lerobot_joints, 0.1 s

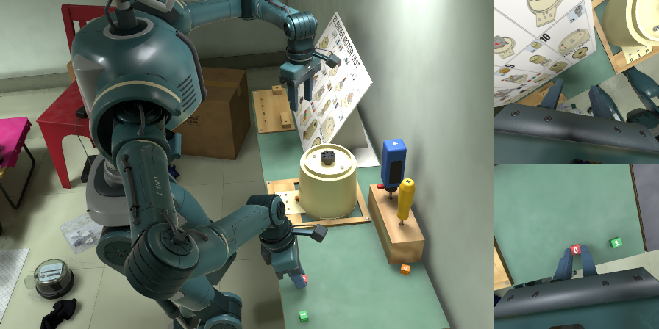R joints 81 84 -118 134 -136 59 -110, 324 -328 835, 30 -3 -95, -8 -100 1, 17. L joints 80 38 -78 114 85 -99 28, 403 126 979, 1 0 -100, -72 -69 0, 50. Torso joints 410. Base. Camera 217 -1039 1734, 2 78 -63, 99 -8 -7
{"right_j1.pos": 81.2, "right_j2.pos": 83.6, "right_j3.pos": -117.8, "right_j4.pos": 133.8, "right_j5.pos": -136.2, "right_j6.pos": 58.6, "right_j7.pos": -110.2, "right_grip.pos": 16, "left_j1.pos": 79.8, "left_j2.pos": 38.4, "left_j3.pos": -77.6, "left_j4.pos": 113.7, "left_j5.pos": 84.8, "left_j6.pos": -98.6, "left_j7.pos": 27.9, "left_grip.pos": 45, "t1.pos": 409.5, "forward.pos": 0.0, "left.pos": 0.0, "turn_left.pos": 0.0}

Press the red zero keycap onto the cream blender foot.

{"right_j1.pos": 80.1, "right_j2.pos": 75.0, "right_j3.pos": -115.7, "right_j4.pos": 137.1, "right_j5.pos": -137.5, "right_j6.pos": 65.1, "right_j7.pos": -100.5, "right_grip.pos": 0, "left_j1.pos": 79.7, "left_j2.pos": 38.4, "left_j3.pos": -77.6, "left_j4.pos": 113.7, "left_j5.pos": 84.8, "left_j6.pos": -98.6, "left_j7.pos": 27.8, "left_grip.pos": 45, "t1.pos": 409.5, "forward.pos": 0.0, "left.pos": -0.1, "turn_left.pos": 0.0}
